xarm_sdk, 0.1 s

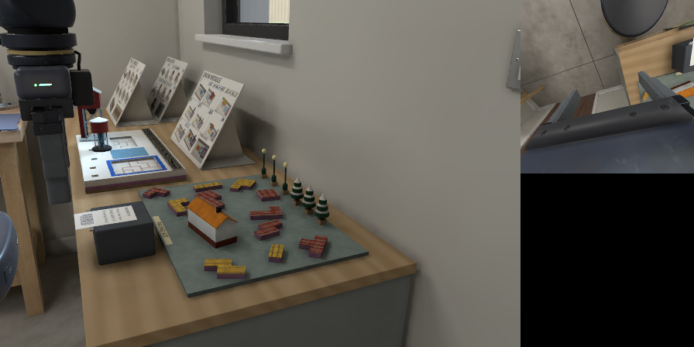R 293 -333 286, 0 0 -100, 0 100 0, 110. Base. Camera 318 -851 452, 37 87 -33, 92 -39 1
arm.set_servo_cartesian([293.4, -333.3, 286.4, 180.0, 0.0, -180.0])
arm.set_gripper_position(850)
base.move(0.0, 0.0, 0.0)

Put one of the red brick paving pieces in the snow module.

arm.set_servo_cartesian([298.0, -330.6, 292.2, 180.0, 0.0, -180.0])
arm.set_gripper_position(541)
